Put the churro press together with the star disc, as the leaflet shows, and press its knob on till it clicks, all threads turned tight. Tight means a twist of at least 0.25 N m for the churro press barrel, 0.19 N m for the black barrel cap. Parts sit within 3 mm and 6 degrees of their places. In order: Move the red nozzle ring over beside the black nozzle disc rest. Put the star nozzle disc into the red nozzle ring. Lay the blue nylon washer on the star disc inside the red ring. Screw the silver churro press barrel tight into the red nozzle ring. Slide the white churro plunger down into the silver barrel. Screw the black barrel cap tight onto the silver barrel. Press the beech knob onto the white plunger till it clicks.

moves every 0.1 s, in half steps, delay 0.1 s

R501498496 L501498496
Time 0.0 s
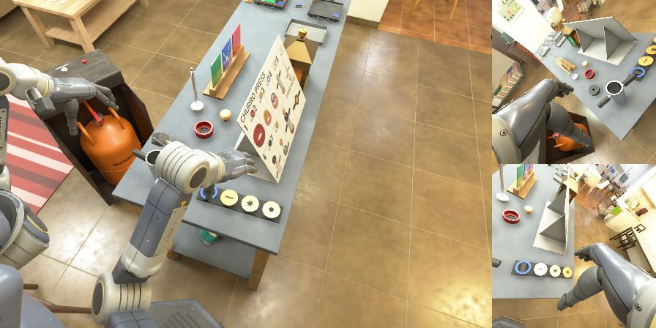C557 R493652341500600500565500576096t515488623i521606624m504606625r487607622l472604602e445654276 L409641379500600500435500424096t515512623i521394624m504394625r487393622l472396602e353651335

R500498498
R504494501502500500500
R509486506506500501500e513500508
R514476511510502502500e520502514
R522468514514502502500e527500519
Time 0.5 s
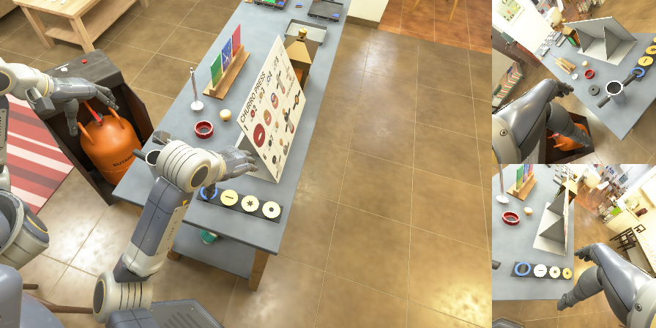C557 R494650343500600503565498576096t515488623i521606624m504606625r487607622l472604602e447653277 L409641379500600500435500424096t515512623i521394624m504394625r487393622l472396602e353651335

R528460517516502501500e534498524
R533452520520502499500e544498526
R537444523522502500500e554498530
R541438521522500500500e562496531
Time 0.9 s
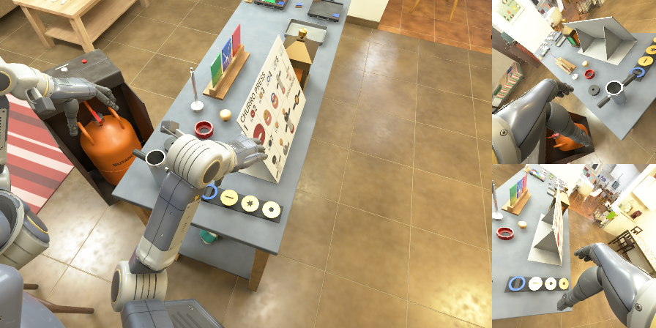C557 R499642347499599513566490574096t515488623i521606624m504606625r487607622l472604602e453653281 L409641379500600500435500424096t515512623i521394624m504394625r487393622l472396602e353651335

R543434520523500498500e570498528
R546432516525500496500e579496526
R549432512523498496500e585496523
R550434507521496494500e592492518
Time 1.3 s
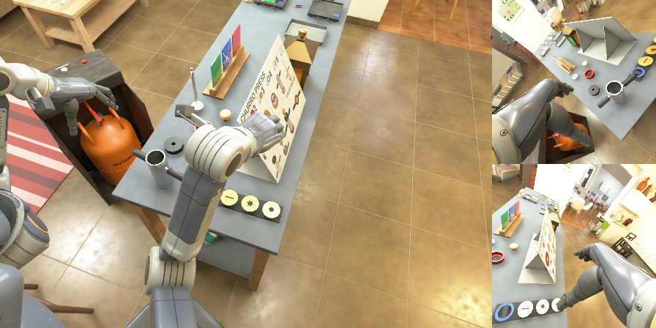C557 R510626353502595532566475571096t515488623i521606624m504606625r487607622l472604602e474652289 L409641379500600500435500424096t515512623i521394624m504394625r487393622l472396602e353651335

R548440502518496491500e600494509
R547450500514496490500e605494502
R545460496510496492500e609494492
R546472492506494491500e606492484
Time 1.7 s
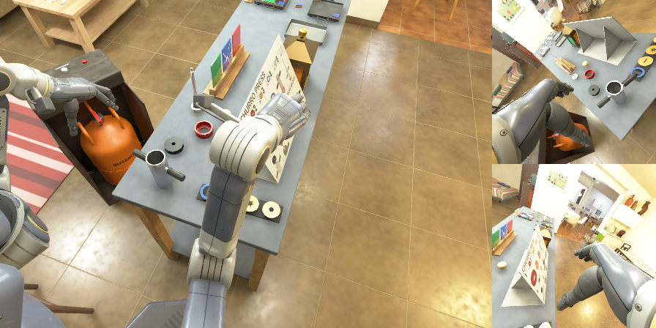C557 R521614355507590543561462569096t515488623i521606624m504606625r487607622l472604602e496650290 L409641379500600500435500424096t515512623i521394624m504394625r487393622l472396602e353651335

R545486487500494490500e606492474
R545500483495496491500e605490465
R546512480491496494500e601490456
R549526476486498498500e594488449
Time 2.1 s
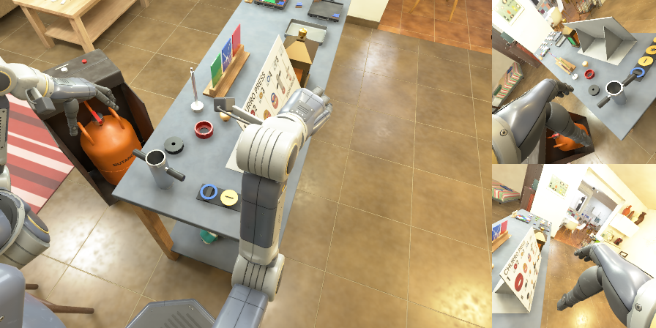C557 R531612353512590542556459572096t515488623i521606624m504606625r487607622l472604602e519648282 L409641379500600500435500424096t515512623i521394624m504394625r487393622l472396602e353651335

R549538472484500499500e587490442
R549546466482500501500e580490437
R550552460479500503500e572490433
R548554458479504506500e562490436
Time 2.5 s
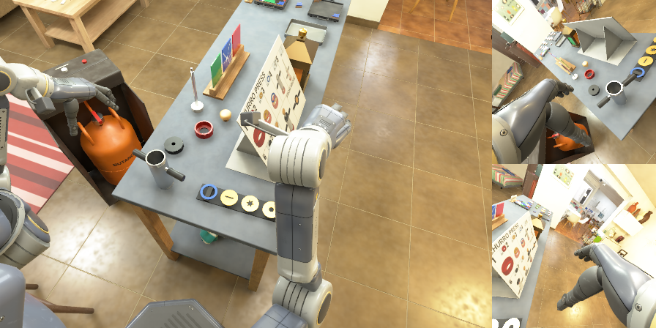C557 R542621346512595529556469577096t515488623i521606624m504606625r487607622l472604602e537646269 L409641379500600500435500424096t515512623i521394624m504394625r487393622l472396602e353651334

R544556455478506508500e554490436
R541556452480506509500e545490437
R539554452482506509500e539492438
R534548453482506509500e529492448
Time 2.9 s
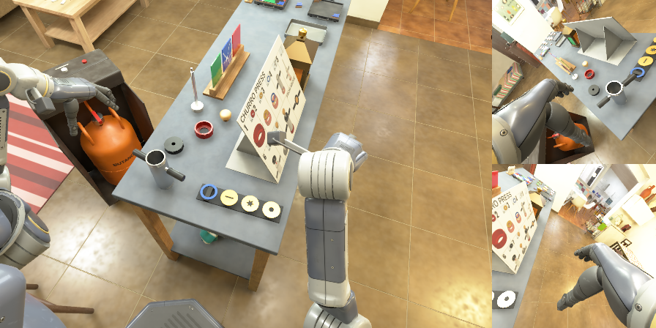C557 R550633338508599515560483578096t515488623i521606624m504606625r487607622l472604602e546644258 L409641379500600500435500424096t515512623i521394624m504394625r487393622l472396602e353651335

R528540458484506509500e524490457
R521532463488506508500e519492463
R515526470491504507500e513496472
R510518479493502505500e507498483
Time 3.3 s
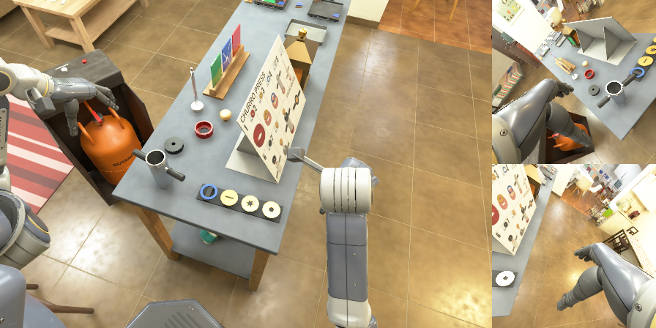C557 R557642328502600503564496577096t515488623i521606624m504606625r487607622l472604602e551642248 L409641379500600500435500424096t515512623i521394624m504394625r487393622l472396602e353651334

R506508487e504498490
hold
hold
hold
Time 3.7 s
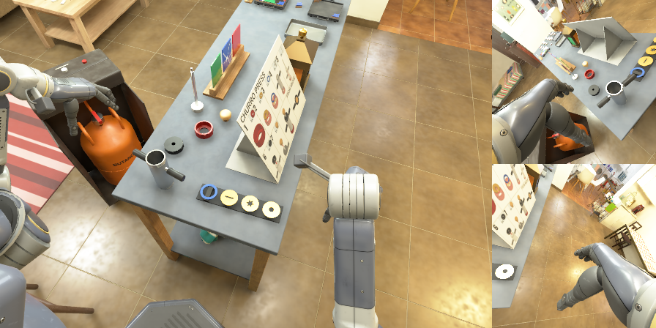C557 R558645326500600500565500576096t515488623i521606624m504606625r487607622l472604602e552642245 L409641379500600500435500424096t515512623i521394624m504394625r487393622l472396602e353651335

hold
hold
R499498496
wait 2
R501500496
hold
Li501500500r500511501l500502501
Li502500500m501500500r500542494l502524507
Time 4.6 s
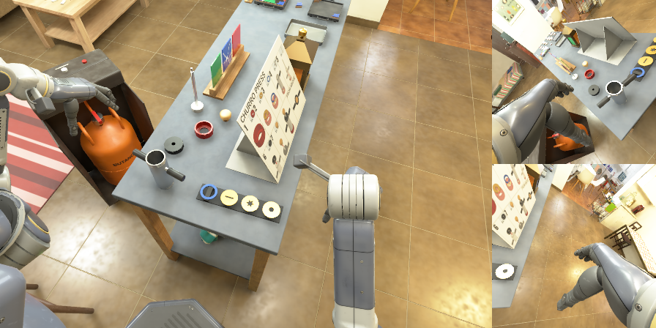C557 R558645325500600500565500576096t515488623i521606624m504606625r487607622l472604602e552642245 L409641379500600500435500424096t515512623i521394624m504394625r487393622l472396602e353651335

Lm502500500r502564467l506554496
Li502500500r503552448l507562468
Lr502525456l504538454
Ll502512463
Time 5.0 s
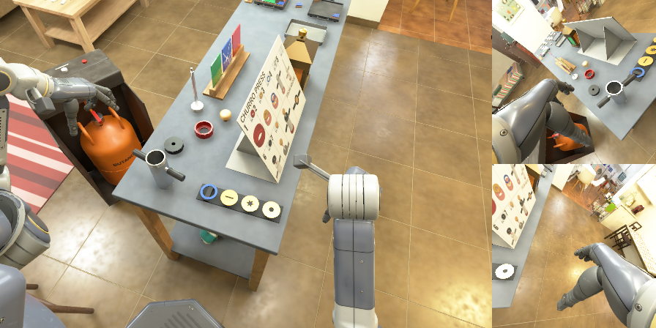C557 R558645325500600500565500576096t515488623i521606624m504606625r487607622l472604602e552642245 L409641379500600500435500424096t515512623i523395624m506394625r490460582l478458587e353651335

Lr500500495l500499483
Lr500499495l501500494
Lr500500498l500500498
Ri501500500r500489501l500498501 Lr500500498
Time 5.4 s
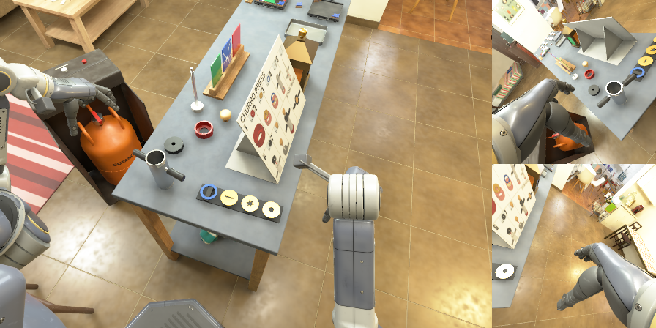C557 R558645325500600500565500576096t515488623i521606624m504606625r487607622l472604602e552642245 L409641379500600500435500424096t515512623i524395624m506394625r490460568l479461560e353651335

Ri502500500m501500500r500458494l502476507 Lr500500498
Rm502500500r502436467l506446496 Lr500500498
Ri502500500m502500500r503448447l507438468 Lr500499499
Rr502475456l504462454
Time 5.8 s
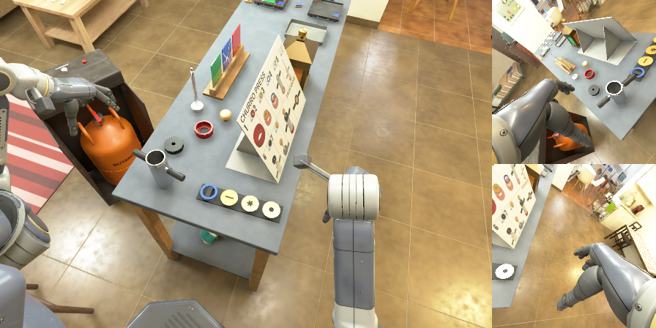C557 R558645325500600500565500576096t515488623i523605624m505606625r488551604l476564606e552642245 L409641379500600500435500424096t515512623i524395624m506394625r490460566l478461560e353651335

Rl502488462
Rl500500484
Rr500501495l501500495
R500494498 L498494498
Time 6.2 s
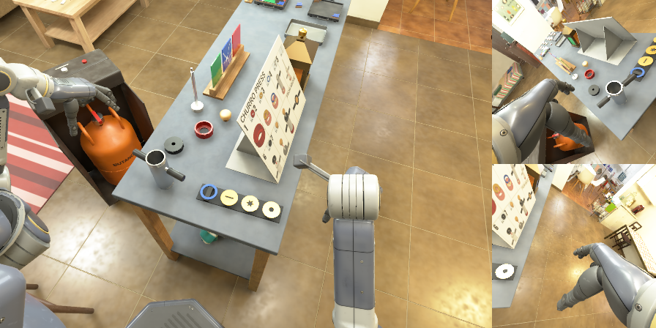C557 R558645325500600500565500576096t515488623i524605624m506606625r490539570l478539561e552642245 L409641379500600500435500424096t515512623i524395624m506394625r490460567l478461560e353651335

R500482498e500482502 L498482498e502484500
R499466496l500500499e500466500 L500466498e502468500
R499454496e500456502 L501454496e500456502
R499446496e501452506 L501446496e503450509
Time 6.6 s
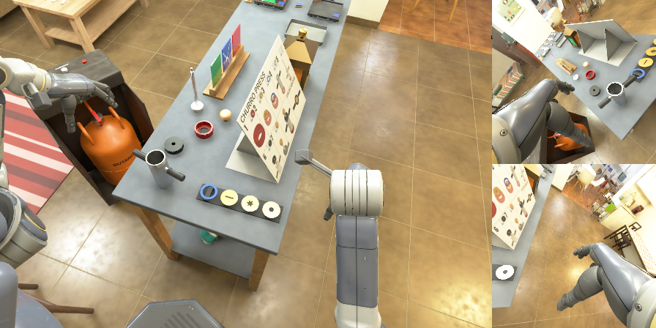C557 R558639325500600500565500576096t515488623i524605624m506606625r490540566l479539560e552636245 L409635379500600500435500424096t515512623i524395624m506394625r490460567l478461560e353645335

R500450498e501452504 L501450496e501452504
R500458498e500456502 L500456498e500456500
R501456496e500456502 L498456498e502458502
R501456496e500458502 L498456498e502460502
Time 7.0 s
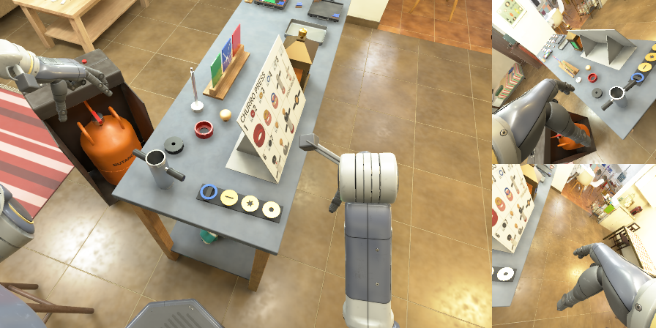C557 R558629325500600500565500576096t515488623i524605624m506606625r490540566l479539560e552626245 L409625379500600500435500424096t515512623i524395624m506394625r490460567l478461560e353635336

R499458496e500458502 L501458496e502460502
R498462498e500460500 L501462496e498460498
R500472498e498466498 L501472496e501468494
R501486496 L500486498e503486494
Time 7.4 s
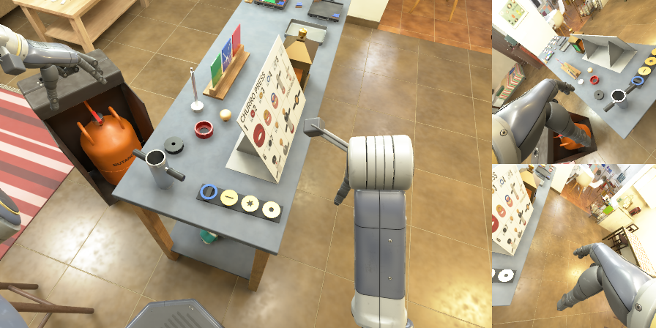C557 R558620325500600500565500576096t515488623i524605624m506606625r490540566l479539560e552617245 L409616379500600500435500424096t515512623i524395624m506394625r490460567l478461560e353626335

hold
L499498496
hold
hold
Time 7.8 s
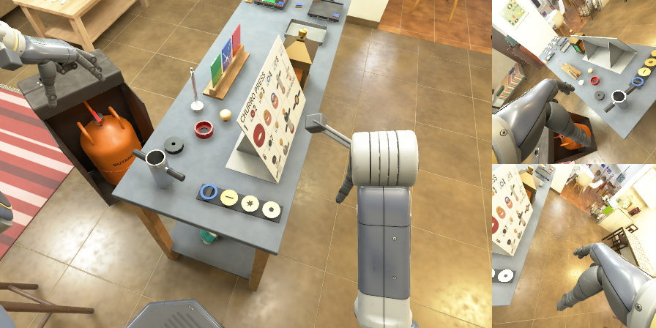C557 R558619325500600500565500576096t515488623i524605624m506606625r490540566l479539560e552617244 L409616379500600500435500424096t515512623i524395624m506394625r490460567l478461560e353626334

hold
B500503494
B501510481
B502518467
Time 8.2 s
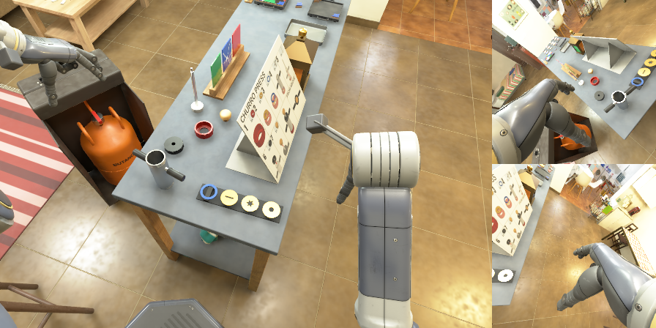C557 R559619324500600500566500575096t515488623i524605624m506606625r490540566l479539560e552617244 L410615379500600500434500425096t515512623i524395624m506394625r490460567l478461560e354626335

B502525455
L495502505 B503530444
B504534435
B505537430
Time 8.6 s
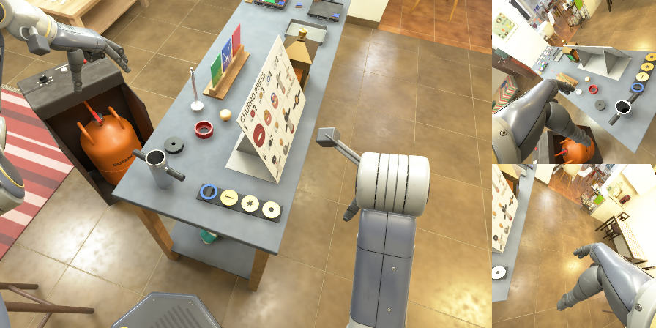C557 R562619313500600500576500565096t515488623i524605624m506606625r490540566l479539560e544617236 L423615390500600500424500435096t515512623i524395624m506394625r490460567l478461560e360626352

B505539428
B505538428
B504536432
B504533438
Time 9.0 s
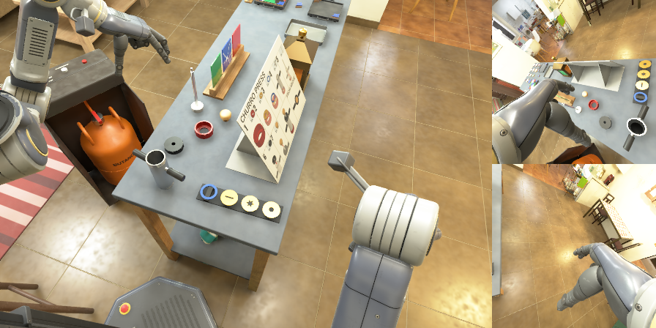C557 R563619294500600500590500544096t515488623i524605624m506606625r490540566l479539560e526617222 L447616403500600500410500456096t515512623i524395624m506394625r490460567l478461560e379626383

B503529446
B503522457
B502515470
B501508484
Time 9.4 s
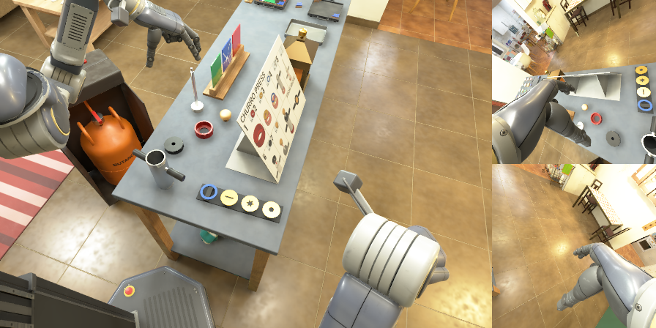C557 R562619284500600500595500532096t515488623i524605624m506606625r490540566l479539560e515617217 L462616407500600499405500468096t515512623i524395624m506394625r490460567l478461560e392626397

hold
hold
hold
hold
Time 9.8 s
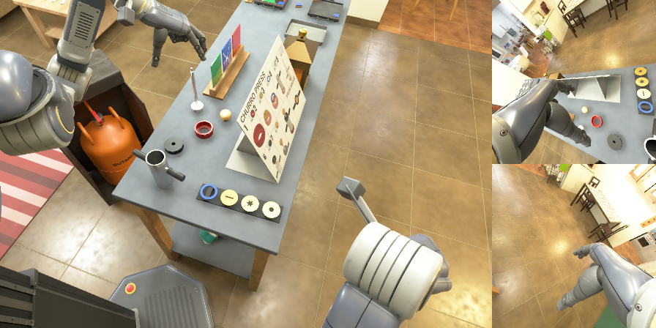C557 R562619282500600500595500531096t515488623i524605624m506606625r490540566l479539560e515617217 L463615406500600500405500469096t515512623i524395624m506394625r490460567l478461560e393626398

hold
hold
hold
hold
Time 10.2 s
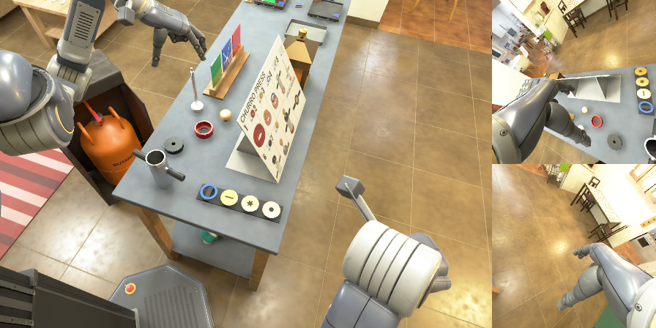C557 R562619283500600500595500531096t515488623i524605624m506606625r490540566l479539560e515617217 L463616407500600500405500469096t515512623i524395624m506394625r490460567l478461560e393626398

hold
L500500502500504500500t500495501i500507501m500505500
L500504510500508500500
L502524514500510500500m500505500e481506491
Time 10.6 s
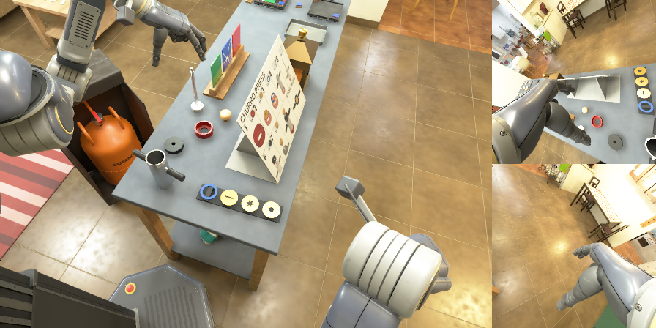C557 R562619283500600500595500531096t515488623i524605624m506606625r490540566l479539560e515617217 L463616408500600500404500472094t515508624i524401625m506398625r490460567l478461560e393626398

L503548517500510500500t500496501m500501500r500500499l501500499e461508481
L503572521500508498500t500491502i500503501m500503501r500500498l501500498e461526469
L502592523500508498500t500498500i500499500m500502500r500500499l501500500
L504606525500510498500i500499500
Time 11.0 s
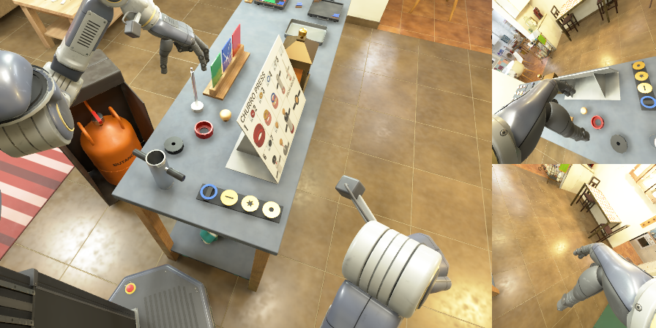C557 R562619283500600500595500531096t515488623i524605624m506606625r490540566l479539560e515617217 L464628412500600499403500478086t515503625i524403626m506400626r490460565l479461559e386629393

L506614525502510500500r500500501l500500501
L508618526502510500500e507558448
L506618525500510500500t500501500e511554449
L504616525500508498500e512544455
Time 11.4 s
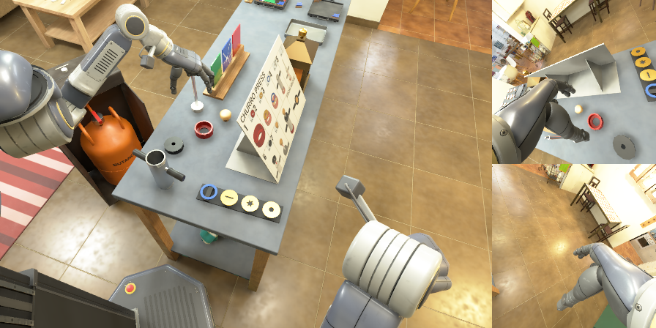C557 R562619283500600500595500531096t515488623i524605624m506606625r490540566l479539560e515617217 L466657419500600499401500486089t515505624i524401626m506401625r490460566l479461560e386645380

L504616525502508498500e510534463
L504616525502510500500e515526474
L504614525502510500500e517520483
L506604525502510498500e519514493
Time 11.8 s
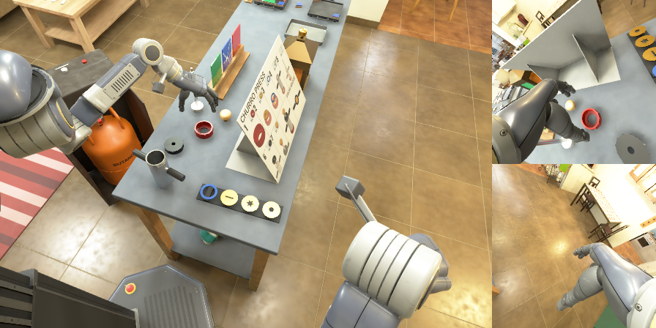C557 R562619283500600500595500531096t515488623i524605624m506606625r490540566l479539560e515617217 L467680424500600499400500493089t515505624i524401626m506401625r490460566l479461560e388650374

L504588523502510498500e518506501
L503564517502510500500e517500507
L500542510502508500500
L499520504
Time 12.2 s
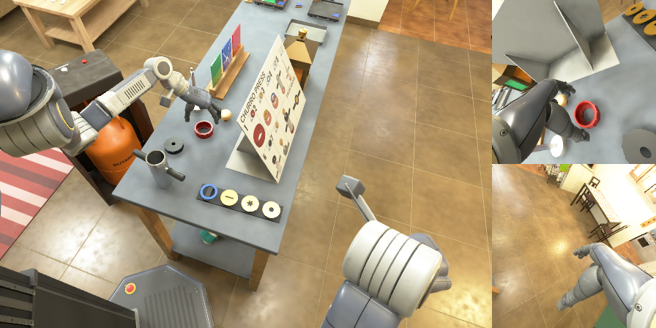C557 R562619283500600500595500531096t515488623i524605624m506606625r490540566l479539560e515617217 L468698429500600500400500500089t515505624i524401626m506401625r490460566l479461560e392652374

hold
hold
hold
hold
hold
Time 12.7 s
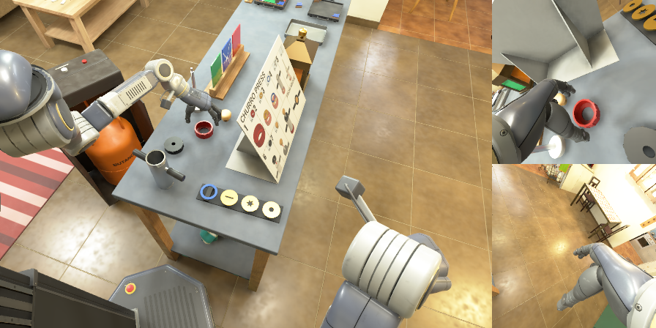C557 R562619283500600500595500531096t515488623i524605624m506606625r490540566l479539560e515617217 L468700429500600500400500501089t515505624i524401626m506401625r490460566l479461560e392652374

L499496496
hold
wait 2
L500512498498502500500t500495500i500504500m500505500
L503526496
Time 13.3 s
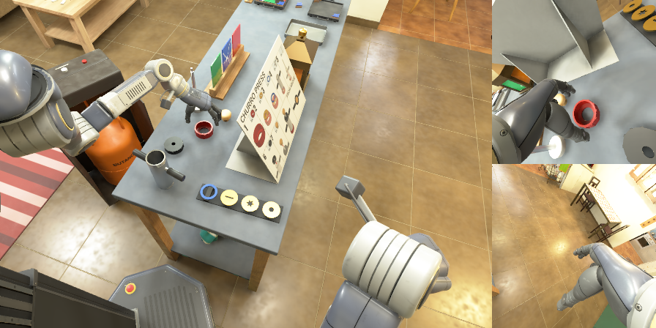C557 R562619283500600500595500531096t515488623i524605624m506606625r490540566l479539560e515617217 L468700429500600500400500501089t515505624i524401626m506401625r490460566l479461560e392652374

L502534498500500500500t500495500i500504500m500505500
L500534498t500495500i500504500m501505500
L498528498t500495500i500504500m501505500
L498522498t500495500i500504500m500505500
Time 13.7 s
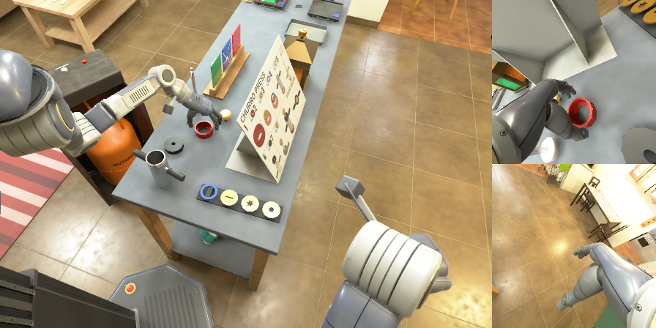C557 R562619283500600500595500531096t515488623i524605624m506606625r490540566l479539560e515617217 L469707429500600499400500501076t515498624i524407626m506408625r490460566l479461560e394653374

L498512498t500495500i500504500m500505500
Lt500495500i500504500m500505500
Lt500495500i500504500m500505500
L498498498t500496500i500504500m500505500
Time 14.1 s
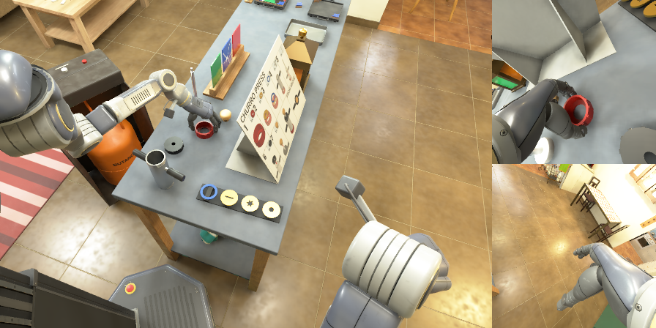C557 R562619283500600500595500531096t515488623i524605624m506606625r490540566l479539560e515617217 L468710429500600500400500501064t515493624i524413626m506414625r490460566l479461560e394653373

Lt500501500i500504500m499500500
Li500504500m500499500
Lt500496500i500501500m500502500
Lt500486500i500503500m500506499r500500498l500500498
Lt501478498i499507499m500510498r500500497
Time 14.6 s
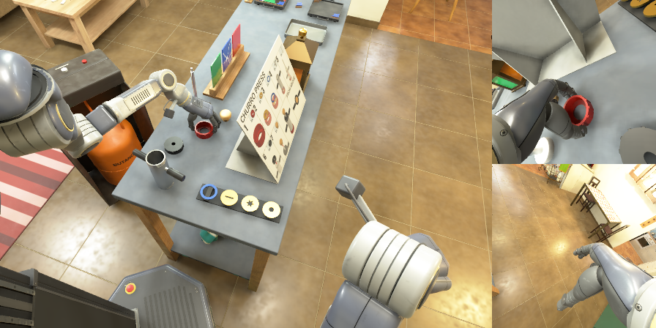C557 R562619283500600500595500531096t515488623i524605624m506606625r490540566l479539560e515617217 L468710429500600500400500501063t515493624i524415626m506415625r490460566l479461560e394653373

Lt501478498i499509500m500510498l501500497
L498496498i499510499m500512498r500500497l501499497
L498482498i499511499r500500497
L499466494500502500500r500500497l501500498
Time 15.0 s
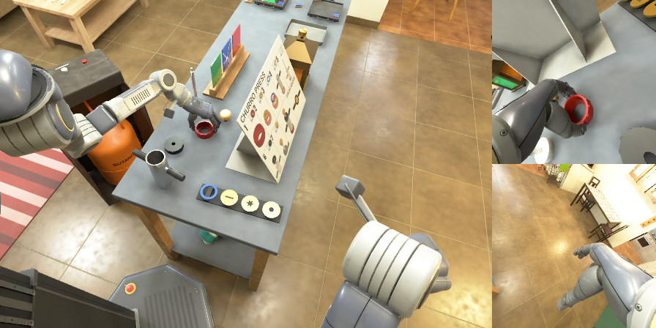C557 R562619283500600500595500531096t515488623i524605624m506606625r490540566l479539560e515617217 L468710429500600500400500501060t515490625i524415625m506416625r490460563l479461557e394653373

L498460475500508500500t501479497r500500497l500500498
L494464450500514500500e490512478
L494478418500520500500m500511498r500499497l500500498
L494490393500524500500
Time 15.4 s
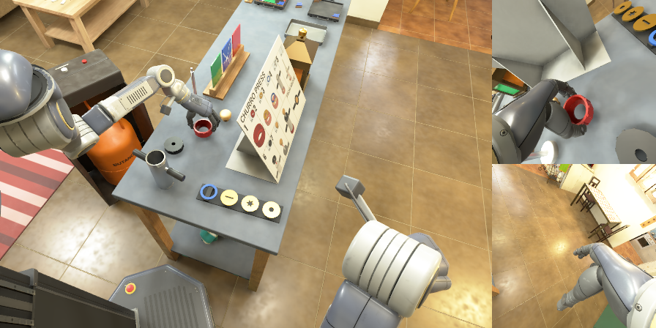C557 R562619283500600500595500531096t515488623i524605624m506606625r490540566l479539560e515617217 L468702422500600500400500509060t515491624i524416625m506416625r490460559l479460554e391655368

L494500379500524500500r500499498l500499498
L493506377498524500500e506536408
L494510391498522500500
L497514414500520500500i499510500r500499499l500499499
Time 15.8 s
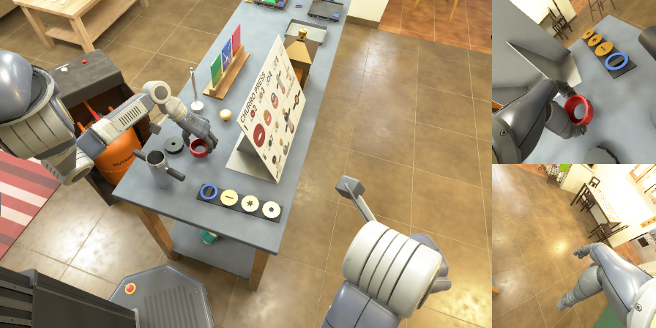C557 R562619283500600500595500531096t515488623i524605624m506606625r490540566l479539560e515617217 L467702396500600500404500527060t515491624i524416625m506416625r490459557l478459552e392663349

L497520447500516500500
L498526475498510500500
L498528489r499499499
L497522495
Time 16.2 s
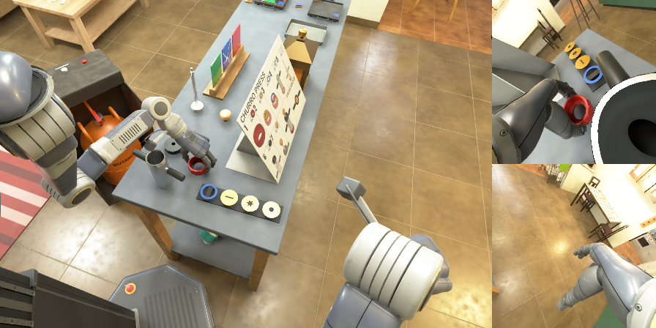C557 R562619282500600500595500531096t515488623i524605624m506606625r490540566l479539560e515617217 L467707386501600500407501536060t515491624i524416626m506416625r490458556l478458551e393664342

L498512500
L498504500
hold
hold
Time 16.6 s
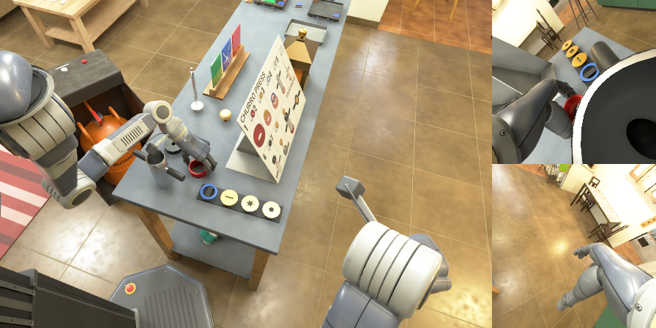C557 R562619283500600500595500531096t515488623i524605624m506606625r490540566l479539560e515617217 L467710386501600499407501536060t515491624i524416626m506416625r490458556l478458551e393664342

Lt501484499i499507500m500508499
L498498498500498500500t500495500i500503500m500503500
L498498498500496500500t500501500i500499500m500499500
L498496500t500502500i500498500m500498500
L498484500t500503500i500496500m500497500
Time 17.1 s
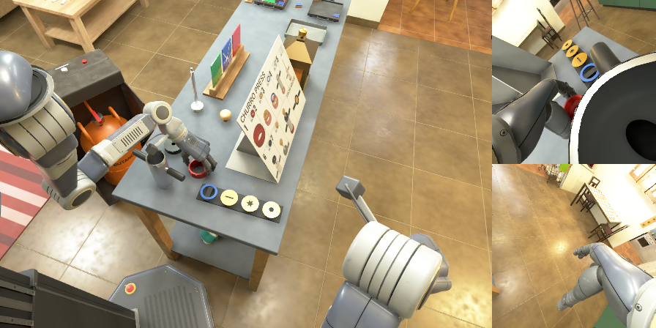C557 R562619283500600500595500531096t515488623i524605624m506606625r490540566l479539560e515617217 L467710386500600499406501534063t515493624i524415626m506415625r490458556l478458551e394664341

L498470498t500504500i500496500m500496500
L501458496500492500500t500507500i500493500m500493500r500500503l501502502
L505452493500482500500i500495500r500501503l501502505
L519462483500466502500r500502507l500501504e499502473
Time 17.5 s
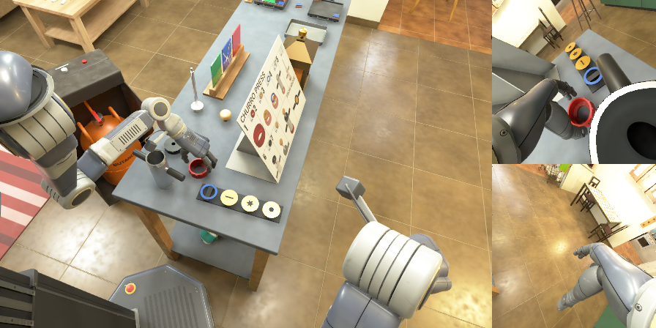C557 R562619283500600500595500531096t515488623i524605624m506606625r490540566l479539560e515617217 L467704386500600499405501532071t515497624i524410626m506411626r490458556l478459551e393664342

L536476470500450502500t500501500r500500504l500501503e480496474
L552486458502440500500r500500503l500500502e469492480
L564492448500436500500r500500502e477494490
L571494441498434500500r500500502l501500502
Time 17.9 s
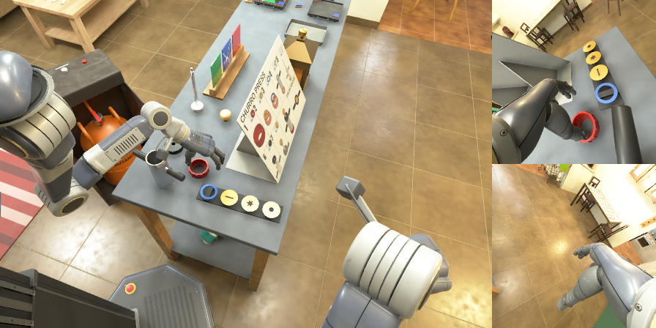C557 R562619283500600500595500531096t515488623i524605624m506606625r490540566l479539560e515617217 L474698381499600500400499498078t515500624i524407626m506407625r490459562l478461556e390664337

L576496438498432500500r500500502
L576500438500430498500r500500502l500500502
L580502435500426500500l500500502
L585504433500418500500
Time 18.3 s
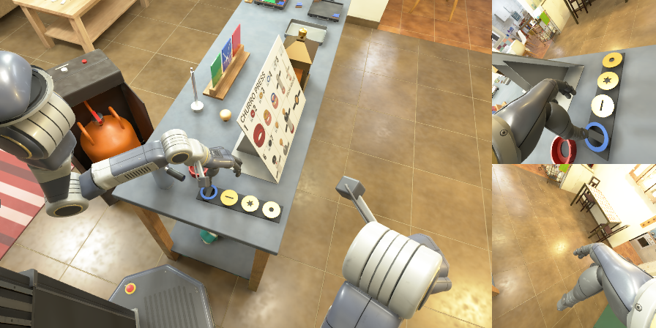C557 R562619283500600500595500531096t515488623i524605624m506606625r490540566l479539560e515617217 L493698366500600499417499444078t515500624i524407626m506407625r490459565l478461558e400666335

L575504444502422500500r500501501
L558504457502432498500
L535508472502446498500
L517512485500462500500
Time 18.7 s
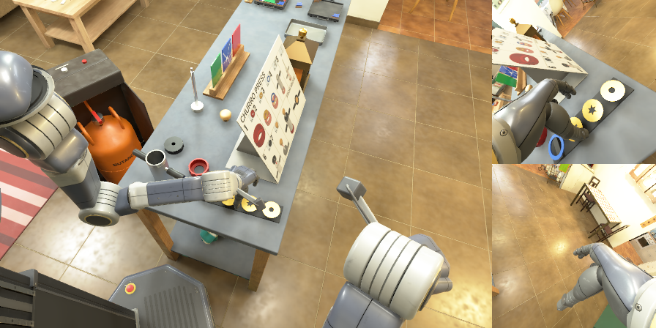C557 R562619282500600500595500531096t515488623i524605624m506606625r490540566l479539560e515617217 L509699354500600500458500409078t515500624i524407626m506407625r490460566l478461560e421667329

L505508495500480500500
hold
hold
hold
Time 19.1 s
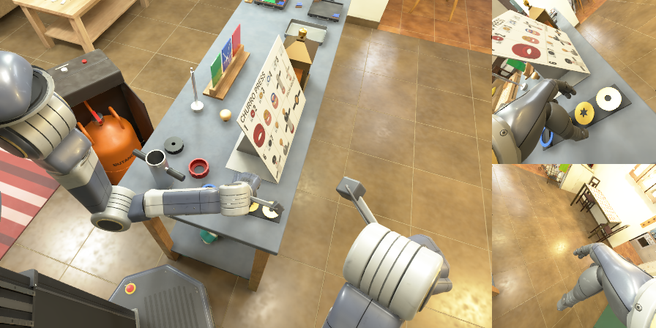C557 R562619282500600500595500531096t515488623i524605624m506606625r490540566l479539560e515617217 L510701353500600500471500404078t515500624i524407626m506407625r490460566l478461560e424666328

hold
hold
L498500502
L495502503
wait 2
